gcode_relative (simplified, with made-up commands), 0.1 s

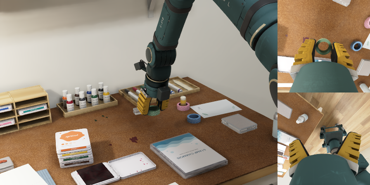R 503 100 250, 0 0 -100, 0 -100 0, 87. L 493 591 87, 23 23 -95, 72 -69 0, 40. Camera -639 235 613, 88 31 -37, 31 -95 -5

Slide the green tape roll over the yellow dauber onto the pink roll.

T1 G91 G1 X0.1 Y-0.1 Z0.0
T2 G91 G1 X23.9 Y-5.6 Z2.3 A-0.1 B0.1 C-0.7 S30.8
